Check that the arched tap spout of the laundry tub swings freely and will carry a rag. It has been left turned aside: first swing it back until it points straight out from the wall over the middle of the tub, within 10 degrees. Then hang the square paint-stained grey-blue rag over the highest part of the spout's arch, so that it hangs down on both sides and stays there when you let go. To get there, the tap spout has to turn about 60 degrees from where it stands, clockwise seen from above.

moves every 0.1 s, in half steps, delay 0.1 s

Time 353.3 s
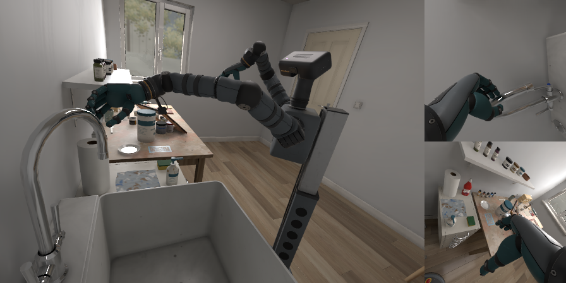C522 R521524489500600500408500539096t515488623i521606624m504606625r487607622l472604602e578500534 L433543369488547412599500487021t515471624i521435626m504434625r488434622l472433610e527515387

L517504486500508500500t500494498i500505498m500502499
L530500492500514500500t501491498i500506499m500503499r500502499
L540498490500518500500t501490497r500503499
L543498487500522500500t501489497l500501500
L547500484500526500500t501488497i499506498m500503499r500502499
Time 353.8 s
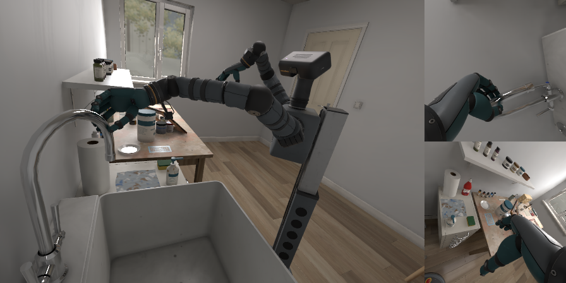C522 R521524489500600500408500539096t515488623i521606624m504606625r487607622l472604602e578500534 L437544365480547414597500477019t515471624i521437625m504436625r487437622l472439610e533517377

L550500482500528500500t501487497i499507498m500504499r501503499
L552500478500528500500t501486496i500508498l500501500
L550498477501530498500t502484496
L549498476501530498500t502485496m500504499r500503499e516654470
L546498477500528500500t501487497i499507498e499654497
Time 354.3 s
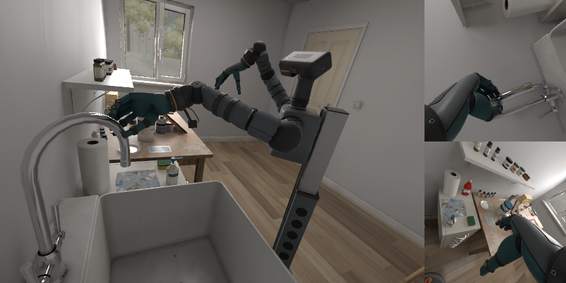C522 R521524489500600500408500538096t515488623i521606624m504606625r487607622l472604602e578500534 L449544360457547423587500451018t515470624i521437626m504436625r488437622l472440610e548537357

R503500503 L546500473498528499500t501490497i499507498m500504499r500502499
L548500467498532499500t501492498i499505498m500503499
L548500463500532500500t501494499i500504499m500502499
L544500461500532500500t501496499i500503499r500501500
L540498461498530499500t502496499
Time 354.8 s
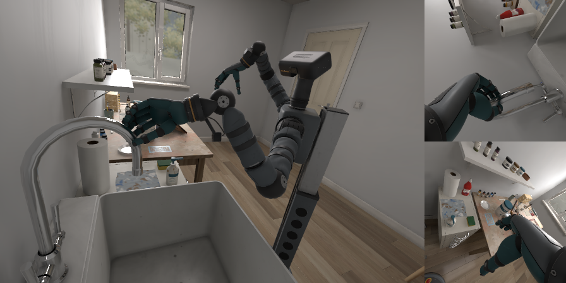C522 R521524489500600500408500539096t515488623i521606624m504606625r487607622l472604602e578500534 L461544351434547441567501425019t514471624i521437626m504436625r488437621l472441610e549570360

L534498461498528499500t502496499i500502499
L529498461498528499500
L526498463500526500500t501493498i500504499
L521498468500522500500t502490498i500506499m500503499r500501500
L518498471498518499500t502488497i500507498r500502499
